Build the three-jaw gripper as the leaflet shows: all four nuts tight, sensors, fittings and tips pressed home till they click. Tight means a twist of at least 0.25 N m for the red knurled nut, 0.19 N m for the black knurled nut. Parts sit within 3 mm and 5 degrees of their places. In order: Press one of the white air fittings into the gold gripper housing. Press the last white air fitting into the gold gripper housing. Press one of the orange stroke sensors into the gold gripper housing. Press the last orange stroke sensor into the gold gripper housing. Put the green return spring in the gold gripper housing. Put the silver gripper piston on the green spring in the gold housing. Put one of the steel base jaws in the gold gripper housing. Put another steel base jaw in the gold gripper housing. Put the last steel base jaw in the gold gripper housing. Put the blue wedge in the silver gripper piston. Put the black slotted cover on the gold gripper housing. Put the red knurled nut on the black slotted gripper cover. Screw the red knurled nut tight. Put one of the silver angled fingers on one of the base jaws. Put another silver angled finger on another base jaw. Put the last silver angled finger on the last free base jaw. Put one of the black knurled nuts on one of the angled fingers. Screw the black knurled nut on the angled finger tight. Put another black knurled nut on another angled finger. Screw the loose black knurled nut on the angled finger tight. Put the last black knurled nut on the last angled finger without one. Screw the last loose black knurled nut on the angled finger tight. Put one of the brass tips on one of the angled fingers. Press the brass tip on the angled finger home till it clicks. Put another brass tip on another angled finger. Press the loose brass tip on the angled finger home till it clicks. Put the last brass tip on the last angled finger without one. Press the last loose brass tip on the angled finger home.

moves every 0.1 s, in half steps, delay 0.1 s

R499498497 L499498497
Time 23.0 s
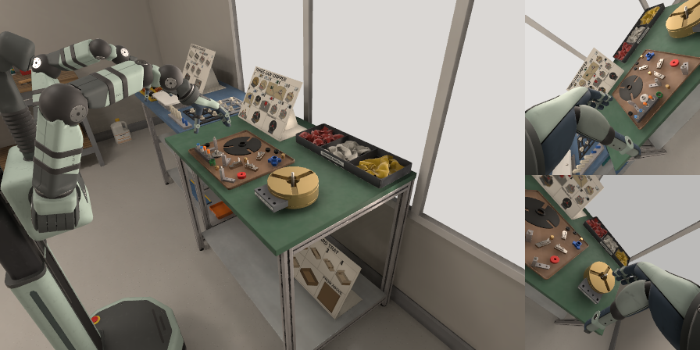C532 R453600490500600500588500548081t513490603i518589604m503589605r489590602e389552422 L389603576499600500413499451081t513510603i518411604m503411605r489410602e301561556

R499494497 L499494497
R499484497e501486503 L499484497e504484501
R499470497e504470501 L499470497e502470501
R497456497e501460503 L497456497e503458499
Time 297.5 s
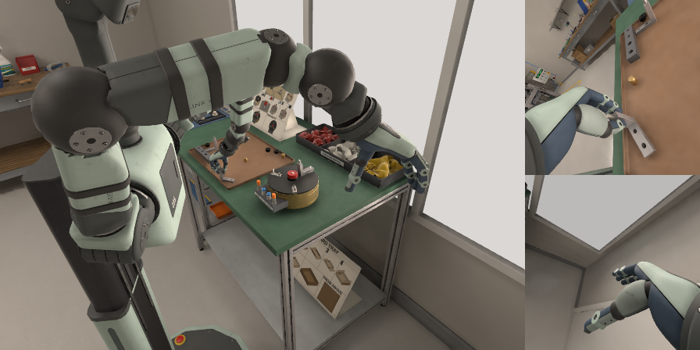C532 R541570356500600500600500505081t513490603i518589604m503589605r489590602e449525334 L445673540500600501591500459008t513471605i520451605m505451605r492466554e480561501

Lr500500498
Lr500500498
hold
Lr500500498
L498494499
L498490499r500500498
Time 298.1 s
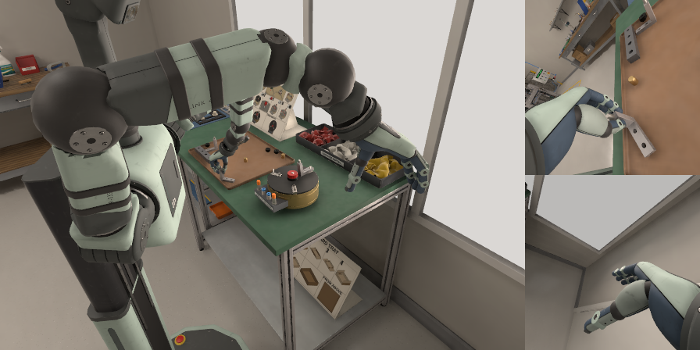C532 R541570356500600500600500505081t513490603i518589604m503589605r489590602e449525334 L445673540500600501591500460008t513471605i520451605m505451605r492466550e480561501

L499486497
L499478497
L498472499r500499499
L503464497500502500500
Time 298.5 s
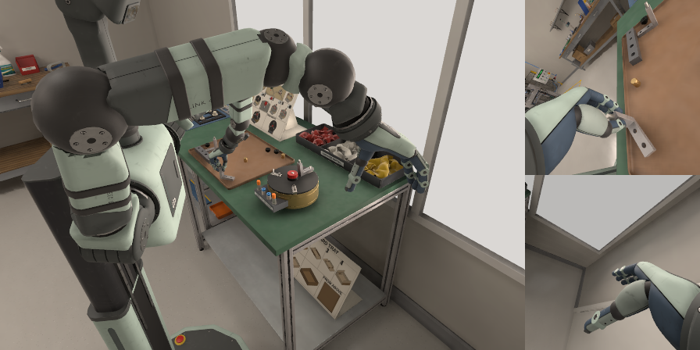C532 R541570356500600500600500505081t513490603i518589604m503589605r489590602e449525334 L445669540500600501591500460008t513471605i520451605m505451605r492466548e480558500

L513460492498506499500
L528454480500514500500
L544450470500522500500i498507498r500499499
L558446460500528500500
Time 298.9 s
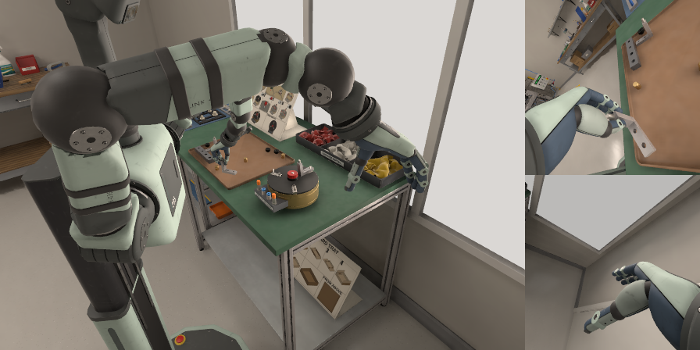C532 R541570356500600500600500505081t513490603i518589604m503589605r489590602e449525334 L452659537500600500587500450007t513471605i520451606m505451605r492465548e478548490

L568444455500532500500
L573440453500534500500
L573442451500536500500
L578446450500538500500
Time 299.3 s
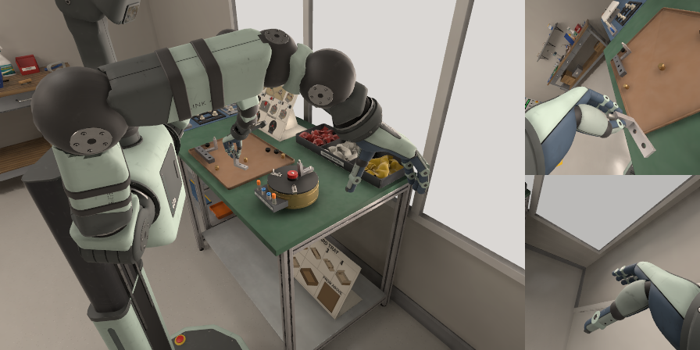C532 R541570356500600500600500505081t513490603i518589604m503589605r489590602e449525334 L466648528500600500574500433007t512471605i519451606m505451605r492464547e476541476

L578454450498536499500
L582460449498538499500
L584466450500540500500e480488453
L582470449500540500500e480486477
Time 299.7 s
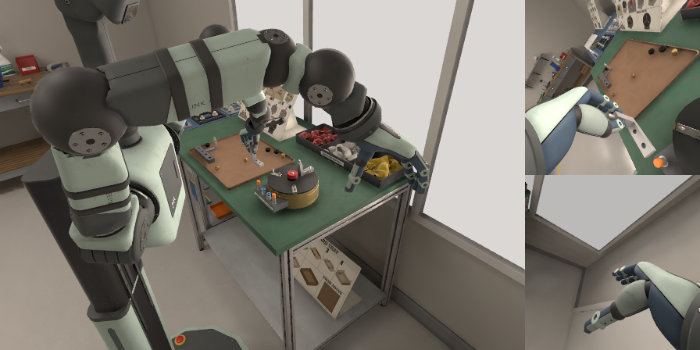C532 R541570356500600500600500505081t513490603i518589604m503589605r489590602e449525334 L484638517500600500551500414007t512471605i519451606m505451605r492464547e471535459

L583470448498538499500e484488486
L582472449498538499500e488492492
L582476449500540500500e496498501
L580486449500538500500e506506500
